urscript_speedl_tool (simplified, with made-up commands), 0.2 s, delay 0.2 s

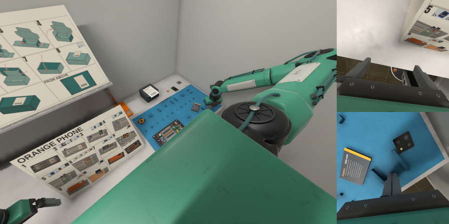R 309 673 530, 0 100 0, 98 0 17, 0. L -457 535 -63, 0 100 0, 73 0 68, 110. Base. Head -42 53. Camera 689, 0 80 60, 100 0 0

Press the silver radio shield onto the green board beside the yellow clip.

right: speedl(in_tool([-0.039, -0.084, -0.114, 0.00, -0.01, -0.61]), a=5)
right: rq_move(255)
left: speedl(in_tool([0.001, 0.002, 0.000, 0.00, 0.00, 0.00]), a=5)
left: rq_move(0)
set_base([0.000, 0.000, 0.00])
set_head([0.00, 0.00])
